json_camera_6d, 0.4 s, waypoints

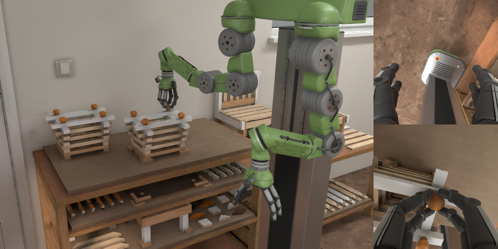R -97 -97 1930, 0 94 33, 69 -23 68, 6, tips 18 -10 146, 18 11 146, -18 11 146, -18 -10 146. L 238 281 1277, -1 95 33, -77 -21 60, 126, tips 18 74 147, 18 -74 147, -18 -74 147, -18 74 147. Base. Camera 770, 1 -95 -33
{"right": {"position": [-0.097, -0.097, 1.930], "rotation": [-0.720, -0.230, 0.655, 0.694, -0.233, 0.681], "gripper": 0.006, "thumb": [0.018, -0.010, 0.146], "index": [0.018, 0.011, 0.146], "middle": [-0.018, 0.011, 0.146], "ring": [-0.018, -0.010, 0.146]}, "left": {"position": [0.238, 0.281, 1.277], "rotation": [-0.633, 0.249, -0.733, -0.774, -0.211, 0.597], "gripper": 0.126, "thumb": [0.018, 0.074, 0.147], "index": [0.018, -0.074, 0.147], "middle": [-0.018, -0.074, 0.147], "ring": [-0.018, 0.074, 0.147]}, "base": [0.000, 0.000, 0.000]}

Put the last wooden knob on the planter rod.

{"right": {"position": [-0.097, -0.096, 1.930], "rotation": [-0.701, -0.240, 0.671, 0.713, -0.221, 0.666], "gripper": 0.000, "thumb": [0.018, -0.002, 0.142], "index": [0.020, -0.003, 0.139], "middle": [-0.016, -0.002, 0.140], "ring": [-0.016, 0.005, 0.140]}, "left": {"position": [0.238, 0.281, 1.277], "rotation": [-0.633, 0.249, -0.733, -0.774, -0.211, 0.597], "gripper": 0.126, "thumb": [0.018, 0.074, 0.147], "index": [0.018, -0.074, 0.147], "middle": [-0.018, -0.074, 0.147], "ring": [-0.018, 0.074, 0.147]}, "base": [0.000, 0.000, 0.000]}
